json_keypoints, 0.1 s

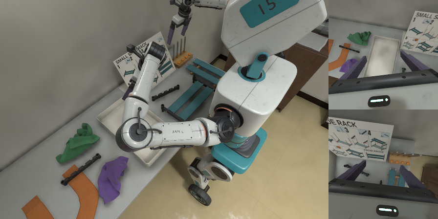R 615 -236 291, 25 2 -97, -4 -100 -3, 128. L 472 271 346, 47 17 -87, 34 -94 0, 128. Base. Camera -21 598 960, 39 -43 -81, -76 -65 -2
{"right": {"points": [585.0, -239.0, 407.1, 617.8, -162.5, 293.3, 612.5, -310.4, 288.7]}, "left": {"points": [415.9, 250.9, 449.5, 497.7, 201.6, 345.7, 447.3, 340.7, 345.5]}, "base": [0.0, 0.0, 0.000]}

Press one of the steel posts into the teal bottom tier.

{"right": {"points": [588.4, -275.3, 371.5, 630.9, -200.2, 260.0, 627.4, -348.2, 257.3]}, "left": {"points": [415.8, 250.8, 449.7, 497.6, 201.6, 346.0, 447.2, 340.8, 345.9]}, "base": [-0.1, 0.0, 0.000]}
